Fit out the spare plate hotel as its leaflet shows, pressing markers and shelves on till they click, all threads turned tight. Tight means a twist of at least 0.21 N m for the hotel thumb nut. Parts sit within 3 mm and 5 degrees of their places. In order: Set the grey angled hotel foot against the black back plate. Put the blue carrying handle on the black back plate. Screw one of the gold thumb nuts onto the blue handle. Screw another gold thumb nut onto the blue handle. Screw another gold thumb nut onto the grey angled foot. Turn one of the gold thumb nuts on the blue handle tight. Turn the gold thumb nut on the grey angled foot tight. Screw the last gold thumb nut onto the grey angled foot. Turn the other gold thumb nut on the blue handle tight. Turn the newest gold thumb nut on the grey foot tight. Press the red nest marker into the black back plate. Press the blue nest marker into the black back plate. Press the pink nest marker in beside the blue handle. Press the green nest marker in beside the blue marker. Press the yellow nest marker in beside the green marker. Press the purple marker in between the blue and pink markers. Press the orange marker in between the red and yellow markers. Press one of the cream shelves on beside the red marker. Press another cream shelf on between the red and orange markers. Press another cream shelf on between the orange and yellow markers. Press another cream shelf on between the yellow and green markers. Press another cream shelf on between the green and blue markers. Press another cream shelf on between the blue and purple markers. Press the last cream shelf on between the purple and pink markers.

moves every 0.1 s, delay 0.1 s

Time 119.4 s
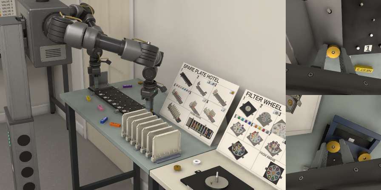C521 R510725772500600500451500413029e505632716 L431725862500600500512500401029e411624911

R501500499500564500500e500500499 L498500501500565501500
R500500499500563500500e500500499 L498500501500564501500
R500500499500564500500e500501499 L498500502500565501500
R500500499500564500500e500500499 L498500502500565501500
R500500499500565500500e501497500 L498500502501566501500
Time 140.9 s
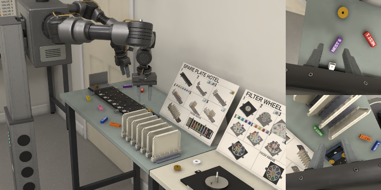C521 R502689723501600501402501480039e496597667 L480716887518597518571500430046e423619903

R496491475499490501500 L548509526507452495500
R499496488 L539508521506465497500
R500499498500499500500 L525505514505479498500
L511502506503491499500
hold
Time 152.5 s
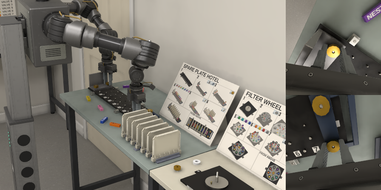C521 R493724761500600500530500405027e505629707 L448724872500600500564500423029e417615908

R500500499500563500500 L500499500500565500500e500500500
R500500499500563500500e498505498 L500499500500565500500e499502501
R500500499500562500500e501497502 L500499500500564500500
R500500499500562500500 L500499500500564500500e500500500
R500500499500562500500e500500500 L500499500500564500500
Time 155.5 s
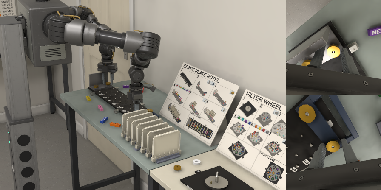C521 R493724761500600500540500408038e507619713 L448724873500600500600500496038e409628911

R501499500500436500500 L500500499500436500500
R500499500500436500500e501494503 L500500500500435500500
R499500500500436500500 L500500500500435500500e500503499
R500500500500435500500e500498501 L500500500500435500500e502497500
R500500500500436500500e500501498 L500499499500436500500
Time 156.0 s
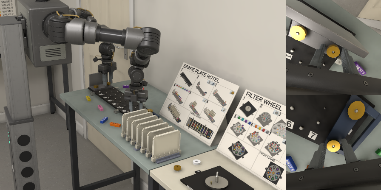C521 R493724761500600500599500484038e508616715 L448724872500600500557500582038e408631911

R500500499500435501500 L500500500500436500500e501499500
R500500500500435501500e500503497 L500500500500438500500e501498500
R500499501500436500500 L500499500500448500500
R500500500500438500500 L499499500500460500481
R500500500500447500500 L500500500500477500500
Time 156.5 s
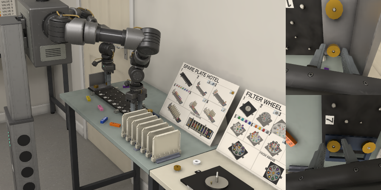C521 R493724761500600500548500588038e508615716 L448724872500600500455500589038e408631911

R500500500500460500481 L500501500
R500500500500477500500
hold
R500501500
hold
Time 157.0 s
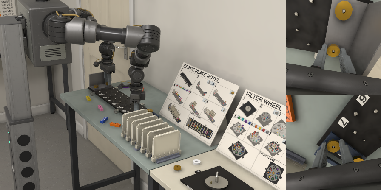C521 R493724761500600500513500599027e508614717 L448724872500600500448500586029e408631911

hold
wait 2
R500501499500525500500 L500501500500525500500
R500501499500550500500 L500501500500550500500e504493500
R500501499500563500500 L500501500500563500500
R500501499500565500500 L500501500500565500500
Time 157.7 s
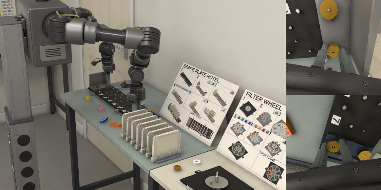C521 R493724761500600500553500585027e508616716 L448724872500600500488500599029e408630911

R500501499500566500500 L500501500500566500500e506491499
R500501499500565500500 L500501500500566500500
R500501499500565500500e498510493 L500501500500566500500
R500501499500565500500 L500501500500565500500
R500501499500565500500 L500501500500565500500e507490498
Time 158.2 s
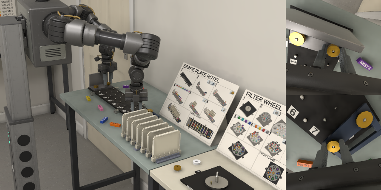C521 R493724761500600500598500479027e507622711 L448724872500600500590500544029e411625911

R500501499500565500500 L500501500500565500500
R500501499500565500500 L500501500500565500500
R500501499500565500500e497508495 L500501500500565500500e507491498
R499500499500565500500 L500501500501565500500
R499500499500565500500 L500501500501564500500
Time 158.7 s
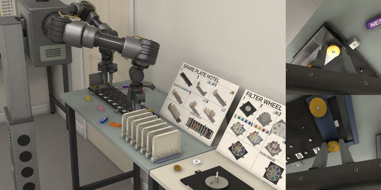C521 R493724761500600500523500403027e506627708 L448724872500600500578500437029e414620910

R499500499500565500500 L500501500500564500500e508490496
R499500499500565500500 L500501500500565500500
R499500499500565500500e498506497 L500501500500565500500
R499500499500565500500e501499501 L500501500500565500500e501498498
R499500499500566500500 L500501500500565500500
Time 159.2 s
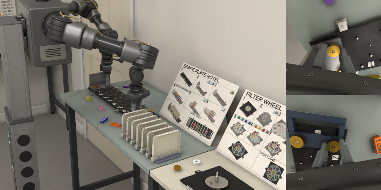C521 R493724761500600500423500437027e505630707 L448724872500600500478500402029e417615908

R499500499500565500500e500501500 L500501500500565500500e499503500
R500500499500565500500e501497501 L500501500500565500500
R500500499500565500500 L500501500500564500500e499503500
R500500499500566500500e499503499 L500501500500565500500
R500500499500563500500e500500500 L500501500500562500500
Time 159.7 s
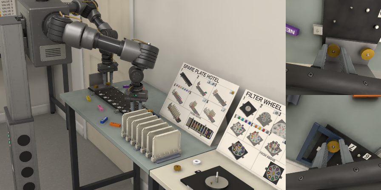C521 R493724761500600500410500543027e504631707 L448724872500600500403500477029e417615908

R500500499500552500500 L500501500500551500500e503497498
R500500499500538500511 L500500500500535500510
R500500499500521500500 L500500500500519500509
hold
hold
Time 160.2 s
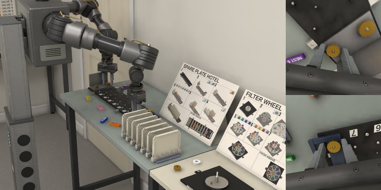C521 R493724761500600500448500585038e504631706 L448724872500600500405500532038e418614908

R500500500500495500500e502495502 L500500500500495500500
R500500500500475500500 L500500500500475500500
R500499501500453500500 L500500500500453500500
R499499501500440500500 L499500500500440500500
R499500500500436500500e503490505 L499500500500436500500e493509503
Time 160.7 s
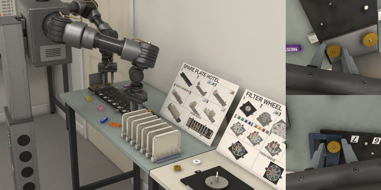C521 R493724761500600500411500546038e505629707 L448724872500600500402500479038e416617909

R499501499500436500500 L500500500500436500500
R501500500500436500500 L501500500500436500500
R500500500500436500500 L500501500501436500500
R500499500500436500500e503488507 L500501500501436500500
R500500500500436500500 L500500500500436500500
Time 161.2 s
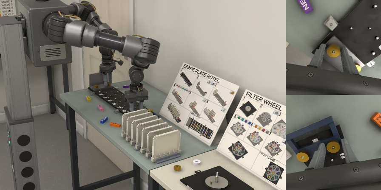C521 R493724761500600500413500451038e506625709 L448724872500600500465500406038e413621910

R500500500500437500500 L500500500500437499500e495507502
R500500500500437500500 L499500500500437500500
R500499500500436500500e502489509 L499500500500436500500
R500499500500436500500 L500499500500436500500
R500500500500436500500 L500500500500436500500
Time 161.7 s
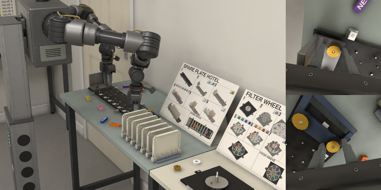C521 R493724761500600500516500401038e507618714 L448724872500600500575500434038e410626911

R500500500500436500500 L500500500500436500500
R500500500500437500500e501496501 L500501500500437500500
R499500500500437500500 L500500499500437500500e498507499
R499500499500437500500e500500499 L500500499500437501500
R500500500500436500500 L500500500500437500500e501500499
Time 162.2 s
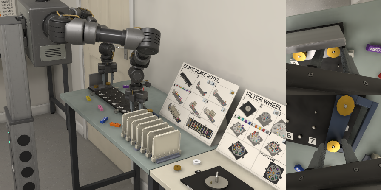C521 R493724761500600500595500470038e508616716 L448724872500600500593500538038e408631911

R500500500500436500500e500501498 L500501500500436500500
R500500500500436500500e500503497 L500500500500436500500e499502500
R500500499500437501500 L499500500500437500500e500500500
R500500500500437500500e500500499 L500500500500437500500e502497500
R500500500500438500500 L500500499500438500500
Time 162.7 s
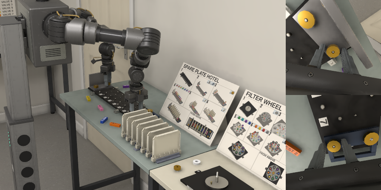C521 R493724761500600500570500572038e508616715 L448724872500600500508500600038e408631911

R499500500500451500500 L500500500500451500500
R501499500500466500481 L499500500500466500481
R500500500500483500500 L500500500500482500500
R500501500 L500500500
R500501500500499500500
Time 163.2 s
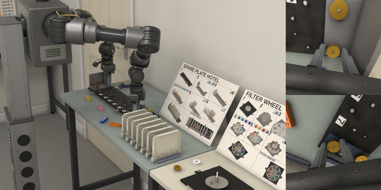C521 R493724761500600500524500597027e508615716 L448724872500600500456500590038e407632910

hold
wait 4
R500501499500501500490
hold
hold
R500501499500525500500 L500500500500525500500
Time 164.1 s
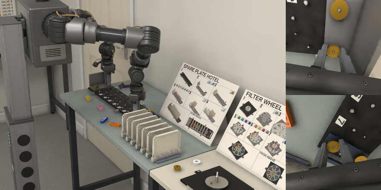C521 R493724761500600500524500597027e508615716 L448725872500600500457500590029e407633910

R500501499500549500500 L500500500500549500500e505491500
R500501499500563500500 L500500500500562500500
R500501499500564500500 L500500500500563500500
R500501499500565500500 L500500500500564500500
R500501499500564500500 L500500500500563500500e506490499
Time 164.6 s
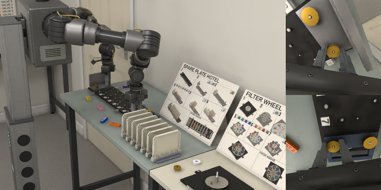C521 R493724761500600500590500544027e507620713 L448725872500600500541500591029e409629911

R500501499500564500500 L500500500500564500500
R500501499500564500500 L500500500500563501500
R500501499500564500500 L500500500500564501500
R500501499500565500500 L500500500500564500500e507490498
R500501499500564500500 L500500500500563500500
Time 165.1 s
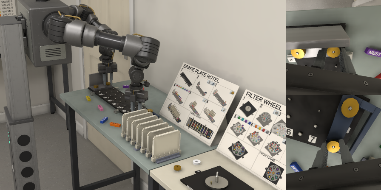C521 R493724761500600500580500440027e506626709 L448725872500600500600500505029e412624910

R500501499500564500500e498508495 L500500500500563500500
R499501499500564500500 L500500500500564500500
R499501499500565500500 L500500500500564500500e508488497
R499501499500564500500 L500500500500563500500
R499501499500565500500e498506497 L500500500500564500500
